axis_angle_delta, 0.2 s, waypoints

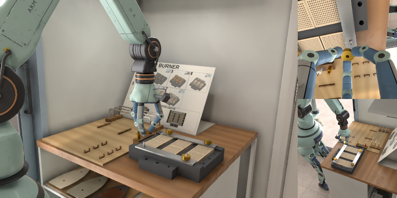R 409 -66 105, -3 -4 -100, -77 64 0, 20, tips 0 -18 145, 15 8 145, -16 9 145. Base. Camera -246 -577 405, 77 59 -24, 61 -79 2

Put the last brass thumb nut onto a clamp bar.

position: -1.0 -0.5 -1.1; rotation: 0.02 0.07 1.00 10.0; gripper: 0.5; thumb: 0.0 0.4 -0.2; index: -0.8 -0.4 -0.4; middle: 0.8 -0.3 -0.3
base: 0.0 0.0 0.0
